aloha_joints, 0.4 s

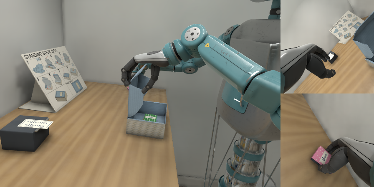R joints 37 41 -17 62 10 -75 70, 516 -581 15, 0 0 -100, 31 -95 0, 51, tips 15 12 124, 21 77 125, 4 78 125. L joints 64 48 -53 117 43 -66 40, 546 161 256, 29 -12 -95, -88 34 -31, 42, tips 15 -18 124, 21 -76 125, 4 -75 126. Torso joints 366. Base. Camera 588 782 439, -8 -94 -32, -99 6 8
[1.111, 0.831, -0.917, 2.042, 0.743, -1.160, 0.698, 0.44, 0.015, -0.018, 0.124, 0.021, -0.076, 0.125, 0.004, -0.075, 0.126, 0.640, 0.723, -0.301, 1.075, 0.167, -1.311, 1.217, 0.53, 0.015, 0.012, 0.124, 0.021, 0.077, 0.125, 0.004, 0.078, 0.125, 0.366, 0.000, 0.000, 0.000]

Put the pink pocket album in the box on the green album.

[1.110, 0.831, -0.917, 2.043, 0.743, -1.159, 0.698, 0.44, 0.015, -0.018, 0.124, 0.021, -0.076, 0.125, 0.004, -0.075, 0.126, 0.640, 0.738, -0.292, 1.115, 0.177, -1.349, 1.208, 0.37, 0.016, 0.029, 0.122, 0.021, 0.067, 0.124, 0.004, 0.072, 0.124, 0.366, 0.000, 0.000, 0.000]
